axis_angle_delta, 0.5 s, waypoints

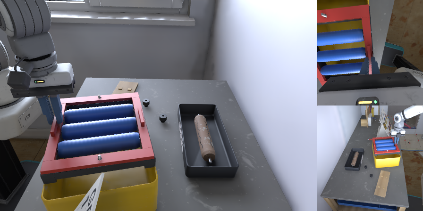R 429 -231 160, 0 1 -100, -93 -36 0, 7. Camera 713 -589 482, -11 81 -58, 99 16 3

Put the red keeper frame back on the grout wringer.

position: 0.0 0.0 -0.2; rotation: -0.69 0.70 0.20 0.3; gripper: 2.2
